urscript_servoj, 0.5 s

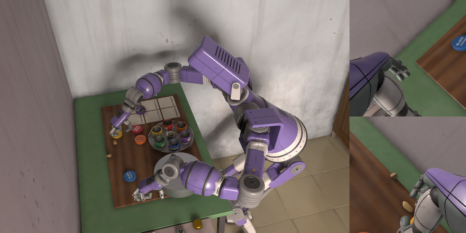R joints 112 41 -75 88 64 -65 29, 647 -143 68, -1 0 -100, 94 33 0, 25, tips 16 19 106, 16 75 108, 6 43 74, -10 40 66. L joints 129 71 -89 107 76 -62 30, 559 301 117, 0 0 -100, -99 17 0, 79, tips 15 1 125, 24 -93 126, 6 -94 126, -10 -40 66. Torso joints 327. Base. Camera 572 1262 1396, -10 -74 -67, -98 18 -5
servoj([1.9536, 0.7145, -1.3005, 1.5410, 1.1214, -1.1334, 0.5101]) # right
rq_move(188) # right
set_thumb([0.016, 0.019, 0.106]) # right
set_index([0.016, 0.075, 0.108]) # right
set_middle([0.006, 0.043, 0.074]) # right
set_ring([-0.010, 0.040, 0.066]) # right
servoj([2.2435, 1.2433, -1.5537, 1.8675, 1.3301, -1.0902, 0.5166]) # left
rq_move(45) # left
set_thumb([0.015, 0.001, 0.125]) # left
set_index([0.024, -0.093, 0.126]) # left
set_middle([0.006, -0.094, 0.126]) # left
set_ring([-0.010, -0.040, 0.066]) # left
set_torso([0.327])
set_base([0.000, 0.000, 0.0000])

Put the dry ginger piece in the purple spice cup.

servoj([1.9226, 0.6243, -1.3083, 1.3314, 1.0297, -1.0863, 0.5643]) # right
rq_move(187) # right
set_thumb([0.016, 0.018, 0.106]) # right
set_index([0.017, 0.075, 0.107]) # right
set_middle([0.007, 0.044, 0.073]) # right
servoj([2.2435, 1.2434, -1.5537, 1.8672, 1.3310, -1.0899, 0.5161]) # left
